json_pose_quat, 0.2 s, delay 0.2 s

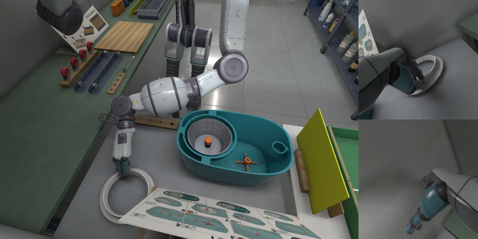R 727 -32 779, 68 60 -43, 70 -71 11, 119, tips 21 -14 152, 30 130 154, 6 130 155. L 768 56 39, 32 18 -93, -81 -47 -36, 0, tips 21 -47 153, 34 -66 154, 8 -67 154. Camera 973 385 749, -57 -26 -78, -38 92 -2
{"right": {"position": [0.727, -0.032, 0.779], "rotation": [0.157, -0.771, -0.347, -0.509], "gripper": 0.119, "thumb": [0.021, -0.014, 0.152], "index": [0.030, 0.130, 0.154], "middle": [0.006, 0.130, 0.155]}, "left": {"position": [0.768, 0.056, 0.039], "rotation": [0.161, -0.851, 0.491, -0.092], "gripper": 0.000, "thumb": [0.021, -0.047, 0.153], "index": [0.034, -0.066, 0.154], "middle": [0.008, -0.067, 0.154]}}

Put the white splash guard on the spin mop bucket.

{"left": {"position": [0.767, 0.056, 0.044], "thumb": [0.024, -0.072, 0.143], "index": [0.031, -0.054, 0.150], "middle": [0.007, -0.054, 0.148]}}
